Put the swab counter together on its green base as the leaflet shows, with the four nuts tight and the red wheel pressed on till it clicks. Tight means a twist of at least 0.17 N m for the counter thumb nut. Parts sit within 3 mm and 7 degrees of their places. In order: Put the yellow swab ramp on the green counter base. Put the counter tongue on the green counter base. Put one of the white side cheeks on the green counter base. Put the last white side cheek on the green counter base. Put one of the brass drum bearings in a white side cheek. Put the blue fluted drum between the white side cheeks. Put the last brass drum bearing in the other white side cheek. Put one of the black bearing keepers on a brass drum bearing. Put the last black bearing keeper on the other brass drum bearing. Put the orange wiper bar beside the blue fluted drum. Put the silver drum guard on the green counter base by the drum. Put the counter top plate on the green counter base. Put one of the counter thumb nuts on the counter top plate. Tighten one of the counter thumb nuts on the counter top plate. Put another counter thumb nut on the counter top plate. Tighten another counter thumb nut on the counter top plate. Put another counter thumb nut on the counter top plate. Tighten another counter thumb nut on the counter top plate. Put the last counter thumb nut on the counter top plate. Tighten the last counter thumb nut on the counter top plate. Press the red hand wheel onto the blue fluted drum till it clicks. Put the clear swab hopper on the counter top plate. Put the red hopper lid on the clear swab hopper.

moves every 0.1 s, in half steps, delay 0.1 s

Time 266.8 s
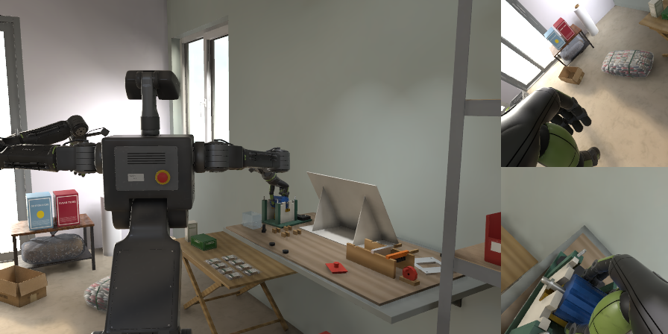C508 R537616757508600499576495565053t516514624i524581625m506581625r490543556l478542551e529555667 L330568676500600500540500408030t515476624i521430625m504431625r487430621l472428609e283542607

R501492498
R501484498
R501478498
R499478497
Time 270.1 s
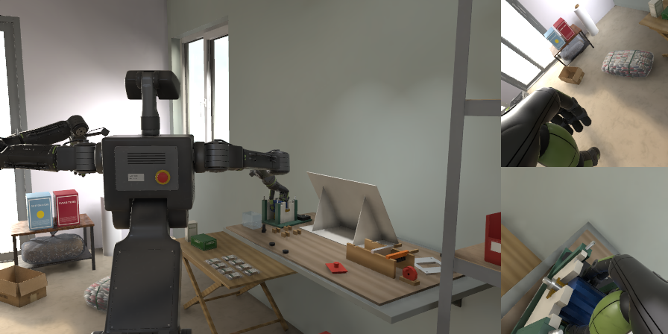C508 R537622757505600502577495564057t515511624i524583625m506583625r490543556l478542551e529557667 L330568676499600500540500408030t515476624i521430625m504431625r487430621l472428609e283542607

Rt500492500m500509500r501497504l500499503
Rt501496500i500502500m500503500r500498506l501497504
Rt501501500i500497500m500497500r500499503l501499505
Rt500503500r500500502
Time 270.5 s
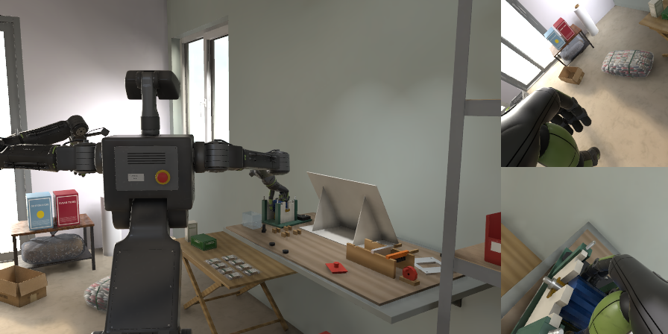C508 R537622757505600502577495564073t515503624i524591625m506592625r490540560l478540554e529557667 L330568676499600500540500408030t515476624i521430625m504431625r487430621l472428609e283542607

Rt500502500r500500502l500500503
R501490498
R501476498r500500502l500500502
R501458498r500500502
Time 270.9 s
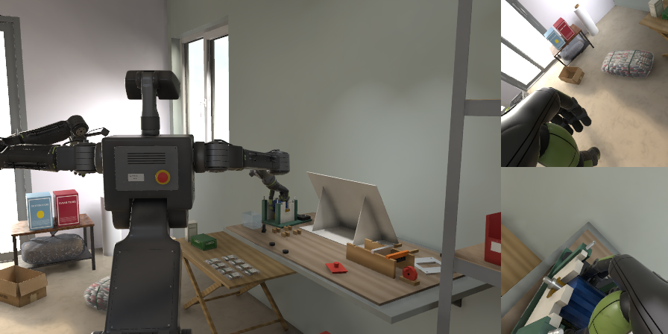C508 R537621757505600502576495564067t515506624i524588625m506588625r490540563l478539558e529556666 L330568676500600500540500408030t515476624i521430625m504431625r487430621l472428609e283542607

R501442498r500500502l501500501
R501440498r500500502
R501452498
R499472497
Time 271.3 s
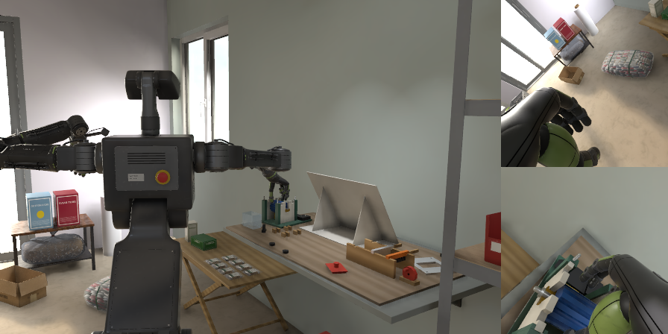C508 R537611757505600502577495564067t515506624i524588625m506588625r490540565l479539560e531553665 L330568676499600500540500408030t515476624i521430625m504431625r487430621l472428609e283542607

hold
R501496498
hold
hold
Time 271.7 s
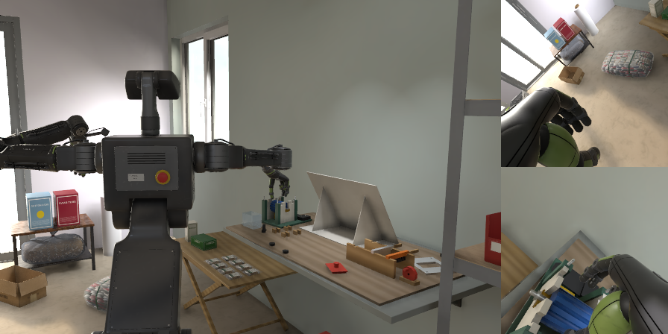C508 R537608757505600502577495564067t515506624i524588625m506588625r490540566l479539560e531552665 L330568676499600500540500408030t515476624i521430625m504431625r487430621l472428609e283542607

hold
R488486481500496500500
R476474461500492500500
R464458436499486502500
R451448417499480502500
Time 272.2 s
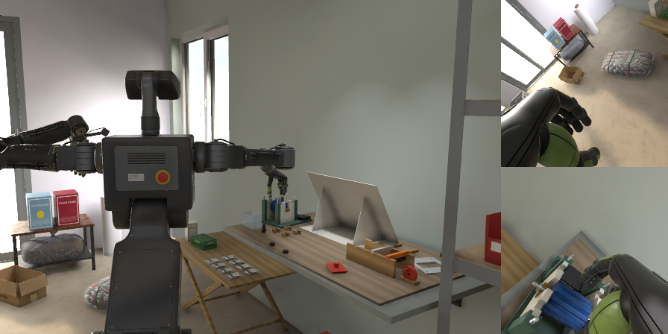C508 R533605752505600502574495567067t515506624i524588625m506588625r490540566l479539560e534551662 L330568677500600500540500408030t515476624i521430625m504431625r487430621l472428609e283542607

R443440405497476501500e546470432
R439438399497474503500
R437438397497474503500
R437438397497474503500
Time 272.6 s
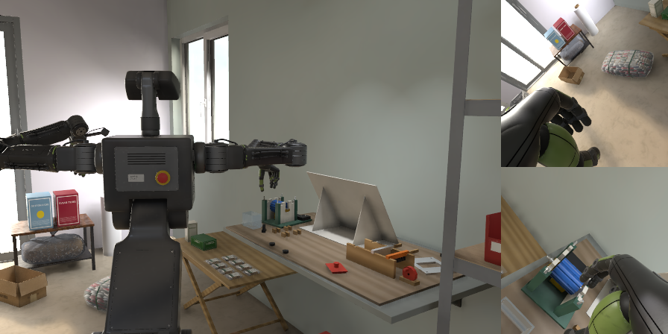C508 R521593731503600502561496579067t515506624i524587625m506588625r490540566l479539560e543546647 L330568676500600500540500408030t515476624i521430625m504431625r487430621l472428609e283542607

R437438397497474503500
R437438397497476503500
R437438397497476503500
R437438399497474503500
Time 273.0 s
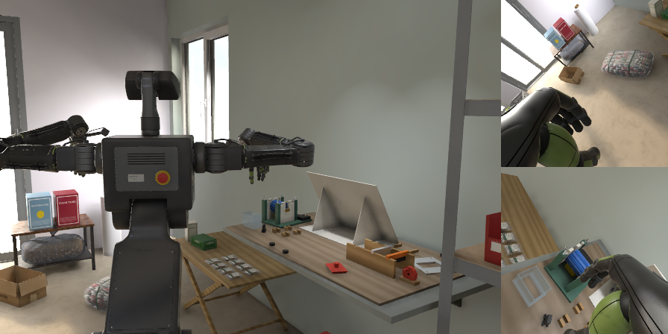C508 R507580710502600502546497589067t515506624i524587625m506588625r490540566l479539560e548543635 L330568676500600500540500408030t515476624i521430625m504431625r487430621l472428609e283542608

R441440404497476503500
R448446415496478501500
R461460437496484501500
R474476459497488501500
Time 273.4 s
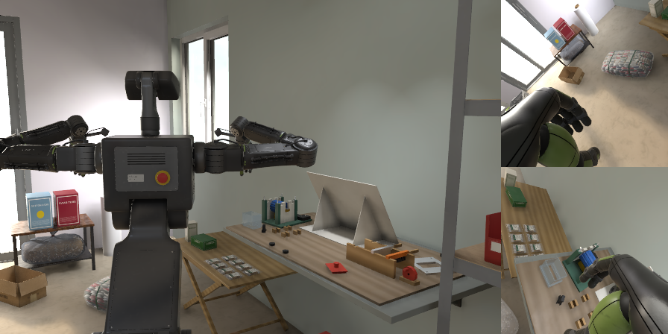C508 R495568691501600501531499595067t515506624i524587625m506587625r490540566l479539560e549542628 L330568676500600500540500408030t515476624i521430625m504431625r487430621l472428609e283542608

R486488480
hold
hold
hold
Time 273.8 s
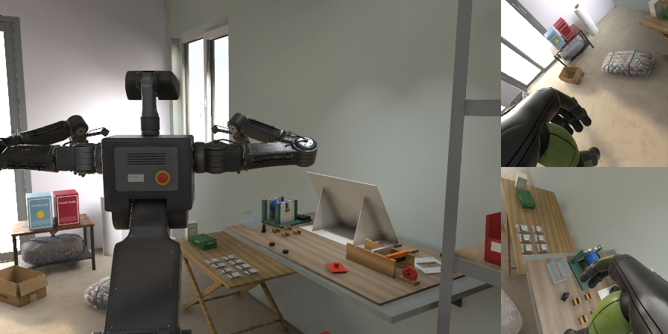C508 R493566687500600500527499596067t515506624i524587625m506587625r490540566l479539560e549541628 L330568676500600500540500408030t515476624i521430625m504431625r487430621l472428609e283542608

hold
hold
B500499496
B501497489
B502495481
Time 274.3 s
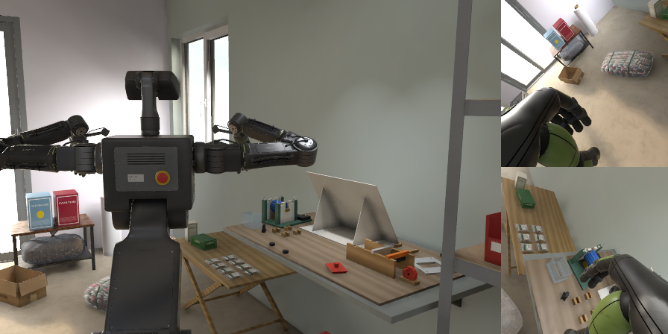C508 R493566687500600500528500596067t515506624i524587625m506587625r490540566l479539560e550541628 L331568677500600500539500408030t515476624i521430625m504431625r487430621l472428609e283542608

B502493474
B502491466
B503489459
B503487452
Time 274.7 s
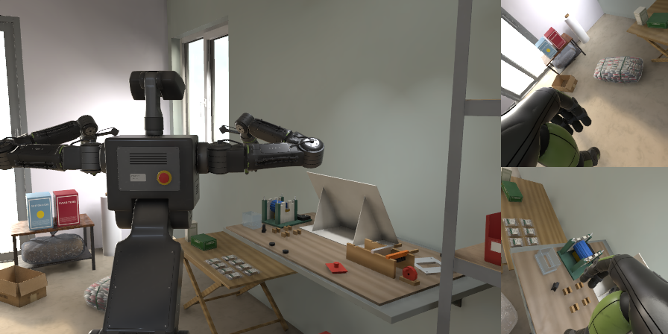C508 R504566681500600500536500593067t515506624i524587625m506587625r490540566l479539560e554541619 L341568685500600500531500405030t515476624i521430625m504431625r487430621l472428609e287542619

B504486446
B504484440
B504483434
B504481429
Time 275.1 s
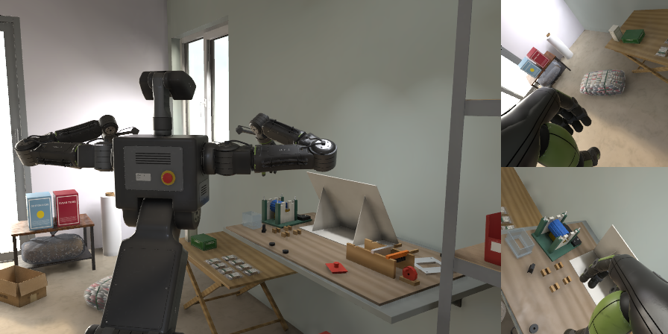C508 R523566668500600500551500586067t515506624i524587625m506587625r490540566l479539560e561541599 L362568699500600500515500401030t515476624i521430625m504431625r487430621l472428609e297542641

B505480425
B505479423
B505479419
B505478417
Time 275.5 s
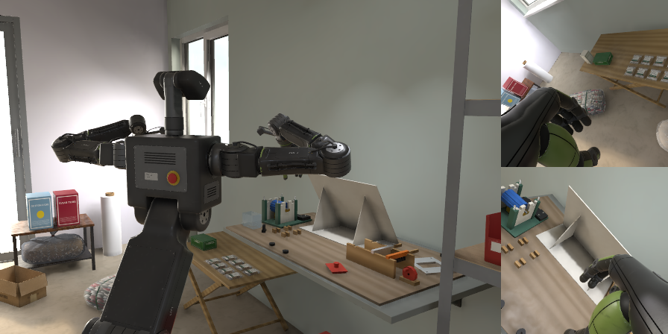C508 R544566644500600500569500572067t515506624i524587625m506587625r490540566l479539560e566541569 L395568711500600500492500400030t515476624i521430625m504431625r487430621l472428609e318542669

B505478416
B505477416
B505477415
B505478416
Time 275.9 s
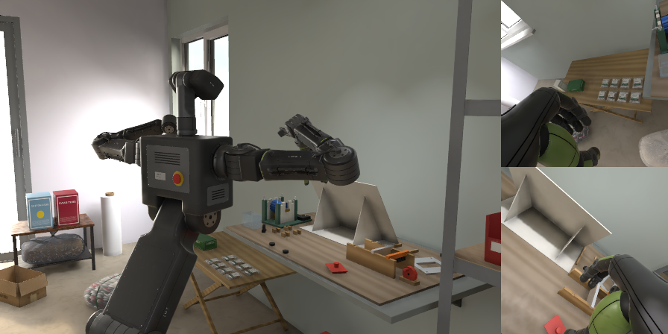C508 R561566614500600500585500553067t515506624i524587625m506587625r490540566l479539560e563541536 L433568715500600500468500405030t515476624i521430625m504431625r487430621l472428609e348542694

B504479418
B504479421
B505479424
B505481427
